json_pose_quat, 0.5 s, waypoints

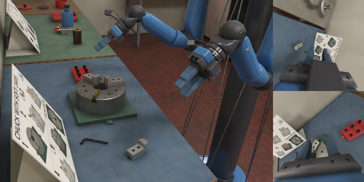R 528 -333 230, 74 -20 -64, -49 -81 -32, 48. L 544 220 297, 77 0 -64, 64 -11 76, 30. Base. Camera 1084 729 685, -52 -70 -49, -82 56 6
{"right": {"position": [0.528, -0.333, 0.230], "rotation": [0.036, -0.852, 0.307, -0.422], "gripper": 0.048}, "left": {"position": [0.544, 0.220, 0.297], "rotation": [0.282, 0.674, 0.606, 0.315], "gripper": 0.030}, "base": [0.000, 0.000, 0.000]}

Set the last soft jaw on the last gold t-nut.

{"right": {"position": [0.528, -0.336, 0.230], "rotation": [0.038, -0.852, 0.308, -0.422]}, "left": {"position": [0.544, 0.217, 0.297], "rotation": [0.281, 0.675, 0.605, 0.316]}, "base": [0.013, -0.047, -0.245]}
